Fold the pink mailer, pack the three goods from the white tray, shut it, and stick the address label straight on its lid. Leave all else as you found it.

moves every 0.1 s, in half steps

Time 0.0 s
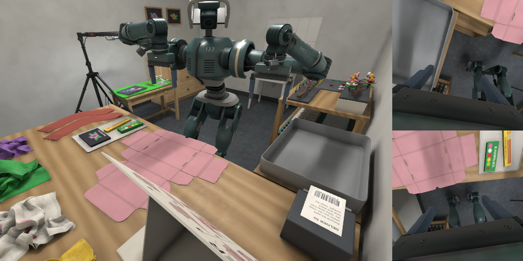C531 R462560442500600500417500555110e413512499 L564567410500600501416499555110e623545443

hold
R500496500 L500496500
R500484500e500484500 L500484500e500484500
R500470500e500468500 L500468500e500468500
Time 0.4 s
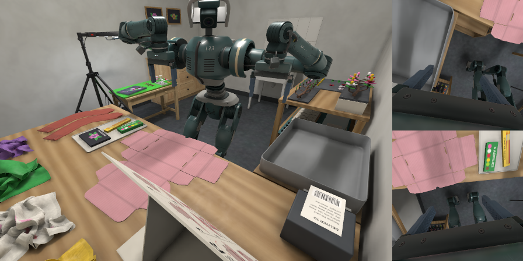C531 R462557442500600500417500555110e414510499 L564565409500600501416499555110e623543443

R500456500e500458500 L500456500e500458500
R500448500e502454501 L500448500e499452497
R500452500e502456501 L500454500e498454499
R500460500e500462500 L500462500e500460500
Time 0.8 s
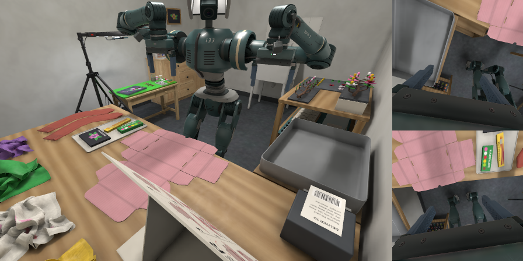C531 R462547442500600500416500555110e414501499 L564554410500600501416499555110e622533442

R500464500e500462500 L500464500e500464500
R500464500e500462500 L500462500e500464500
R500462500e500462500 L500462500e500462500
R500462500e500462500 L500462500e500462500
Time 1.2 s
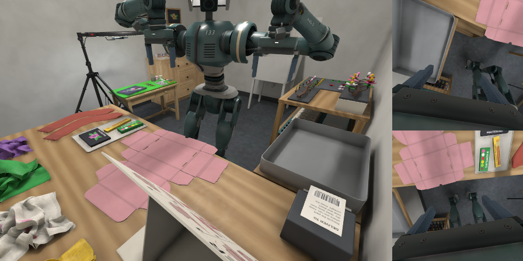C531 R462538442500600500417500555110e414492499 L564546409500600501416499555110e622525442

R500464500e500464500 L500464500e500462500
R500466500e500464500 L500466500e500464500
R500474500e498468499 L500474500e501470503
R500488500e496480499 L500488500e501484503
